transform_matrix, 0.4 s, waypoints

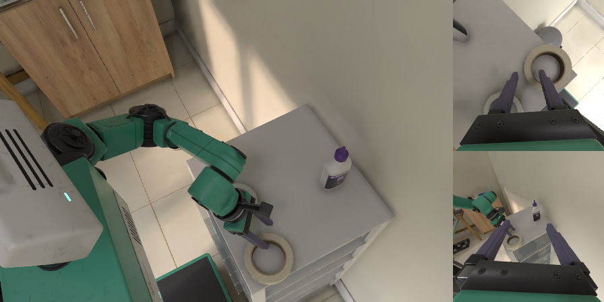R 384 -299 284, 43 86 -27, 83 -49 -25, 80. L 366 -29 48, 35 -29 -89, -64 -77 0, 45. Camera 250 -253 879, 14 48 -87, 89 -44 -10
right matrix: 0.346 0.834 0.430 0.384 0.121 -0.494 0.861 -0.299 0.930 -0.246 -0.272 0.284; gripper: 0.080
left matrix: 0.686 -0.640 0.346 0.366 -0.571 -0.769 -0.288 -0.029 0.451 0.000 -0.893 0.048; gripper: 0.045

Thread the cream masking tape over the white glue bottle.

right matrix: 0.346 0.834 0.430 0.385 0.122 -0.494 0.861 -0.300 0.930 -0.246 -0.273 0.283
left matrix: 0.679 -0.644 0.353 0.376 -0.570 -0.765 -0.300 -0.038 0.463 0.003 -0.886 0.022
